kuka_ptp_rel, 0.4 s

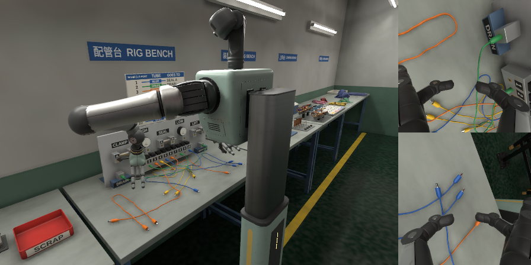R joints 94 46 -128 114 -77 7 -8, 315 -317 96, -42 -18 -89, -88 33 35, 36, tips 0 -28 129, 23 103 129, 0 26 131, -23 99 132. L joints 76 54 -98 115 -64 -25 -65, 490 234 99, 24 -6 -97, 83 -50 24, 37, tips 0 28 129, 23 -103 129, 0 -26 130, -23 -103 129. Torso joints 869. Base. Camera -455 729 637, 67 -68 -29, -72 -70 -2

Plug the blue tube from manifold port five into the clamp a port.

R: PTP_REL {A1 -5.52, A2 -5.31, A3 -3.56, A4 -12.08, A5 -1.01, A6 7.99, A7 19.64}
R: GRIP(36.2)
L: PTP_REL {A1 1.06, A2 -5.64, A3 0.87, A4 -1.32, A5 -7.62, A6 11.72, A7 35.00}
L: GRIP(36.5)
